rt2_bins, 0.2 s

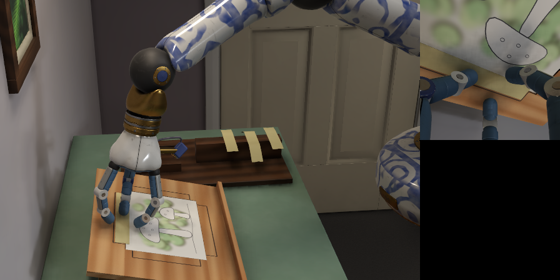R 715 -11 884, 27 11 -96, 16 97 16, 37, tips 0 -24 145, 24 14 147, -24 14 147. Camera 864 928 1472, -28 -86 -43, -95 31 -1

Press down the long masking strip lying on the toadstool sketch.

0 125 114 128 128 128 128 173 128 126 128 128 128 128 128 128 128
